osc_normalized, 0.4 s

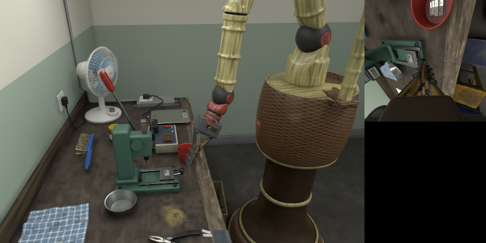R 540 206 94, 45 24 -86, -89 5 -45, 0. Camera 647 1035 702, -8 -88 -46, -100 9 0

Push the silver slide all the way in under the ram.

[0.042, -0.002, -0.157, 0.090, -0.148, -0.004, 1.00]
